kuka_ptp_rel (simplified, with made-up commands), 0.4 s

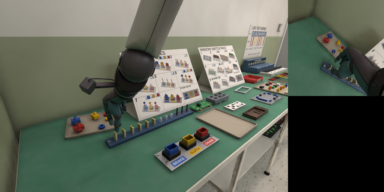R joints 19 48 9 108 37 -19 -33, 572 -110 71, 3 -1 -100, 93 -37 3, 13, tips 15 27 125, 15 66 126, 6 44 75, -10 40 66, -21 39 60. Torso joints 764. Base. Camera 265 191 330, 50 -78 -36, -84 -54 0

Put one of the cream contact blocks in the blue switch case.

PTP_REL {A1 1.73, A2 4.46, A3 1.76, A4 -1.33, A5 -3.41, A6 -3.04, A7 1.67}
GRIP(12.8)
